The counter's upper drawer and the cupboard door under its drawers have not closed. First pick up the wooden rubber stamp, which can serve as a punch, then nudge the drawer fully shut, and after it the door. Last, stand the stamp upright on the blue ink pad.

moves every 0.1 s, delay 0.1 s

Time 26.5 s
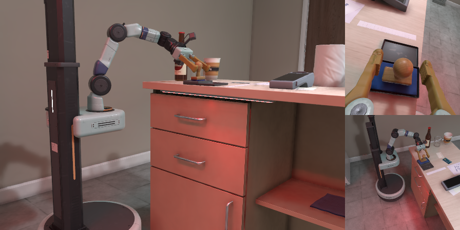C509 R524506565566553446437499422072e437470579

R487479511
R480469516
R477462519
R476458520
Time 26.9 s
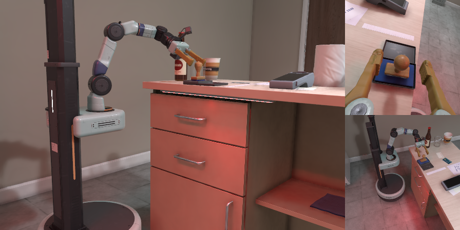C509 R518496570566553446437500422072e433469579

R480462517
R485471512
R491482507
hold
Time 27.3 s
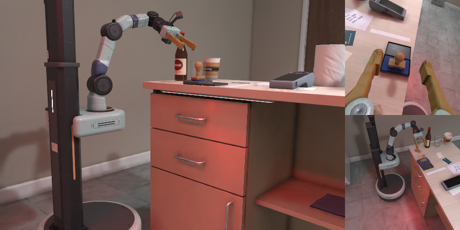C509 R510482576566553447437500422072e432469580

hold
hold
R500500500
hold
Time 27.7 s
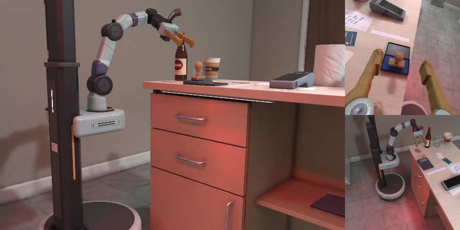C509 R510481577566553446437499422072e433469581

hold
hold
hold
hold
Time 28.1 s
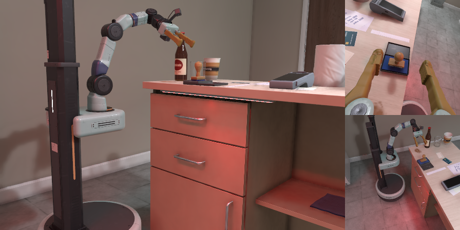C509 R509481577566553446437499422072e433469581

hold
hold
hold
hold
